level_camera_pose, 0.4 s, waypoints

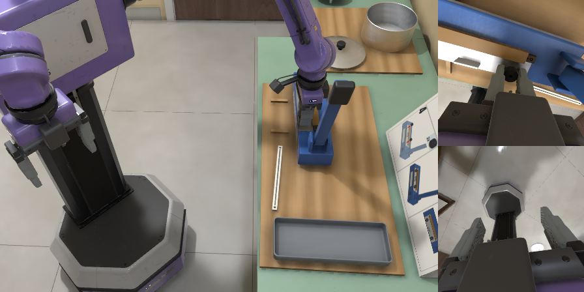R -280 586 449, 0 100 0, -74 0 -67, 94. L 202 868 796, 0 100 0, 5 0 -100, 23. Base. Camera 957, -2 78 63, 100 3 0
R430646362500600500426500433094 L550717449500600500505500400023 B500500500

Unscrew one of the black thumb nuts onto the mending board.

R430647362500600500426500433094 L550717449500600500587500451000
